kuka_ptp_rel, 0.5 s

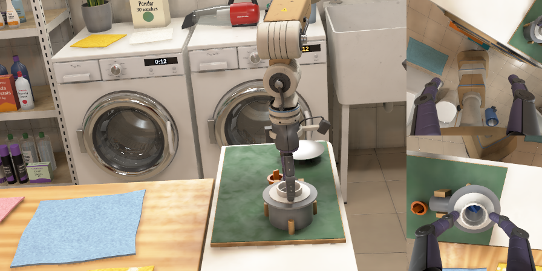R joints 91 41 -114 92 -66 -1 77, 399 -332 94, 0 0 -100, 44 90 0, 57, tips 0 -37 146, 0 37 147. L joints 115 -15 -90 90 -83 24 -74, 283 -29 292, 0 0 -100, 0 -100 0, 126, tips 0 75 146, 0 -74 147. Torso joints 636. Base. Camera 934 606 711, -33 -85 -41, -91 40 -11

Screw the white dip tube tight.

R: PTP_REL {A1 -0.09, A2 0.06, A3 0.03, A4 0.05, A5 0.03, A6 -0.09, A7 -0.02}
R: GRIP(47.1)
R: SET_thumb({thumb_x 0.0, thumb_y 5.6, thumb_z -0.1})
R: SET_index({index_x 0.0, index_y -5.7, index_z -0.1})
